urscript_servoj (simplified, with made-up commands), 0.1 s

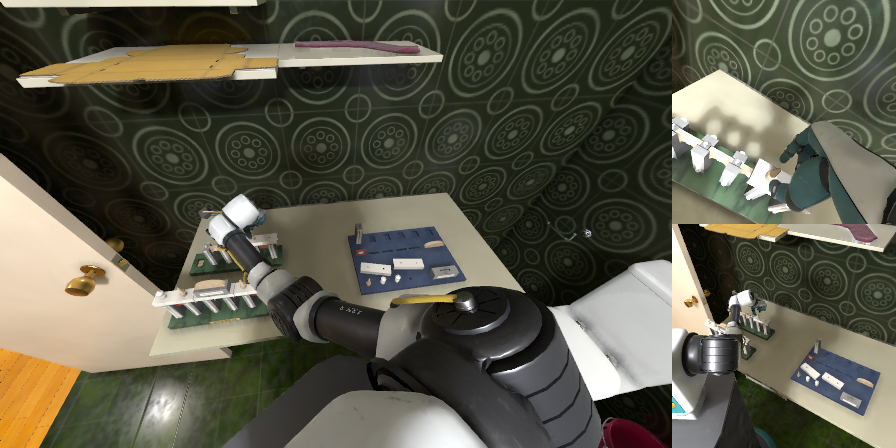R joints 42 -13 55 -27 -64 43, 667 -143 169, 7 12 -99, 87 -50 0, 14, tips 16 26 124, 15 67 125, 6 43 66, -10 41 59, -22 40 55. Torso joints 461. Base. Head -38 46. Camera 56 -52 764, 55 -43 -72, -62 -79 0
servoj([0.7301, -0.2186, 0.9622, -0.4792, -1.1156, 0.7487])
rq_move(218)
set_thumb([0.016, 0.026, 0.124])
set_index([0.015, 0.067, 0.125])
set_middle([0.006, 0.043, 0.066])
set_ring([-0.010, 0.041, 0.059])
set_little([-0.022, 0.040, 0.055])
set_torso([0.461])
set_base([0.000, 0.000, 0.0000])
set_head([-0.6644, 0.8005])

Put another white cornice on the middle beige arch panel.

servoj([0.7207, -0.2159, 1.0564, -0.4632, -1.1964, 0.7003])
rq_move(181)
set_thumb([0.015, 0.014, 0.124])
set_index([0.015, 0.079, 0.125])
set_middle([0.006, 0.043, 0.073])
set_ring([-0.010, 0.042, 0.063])
set_little([-0.021, 0.040, 0.058])
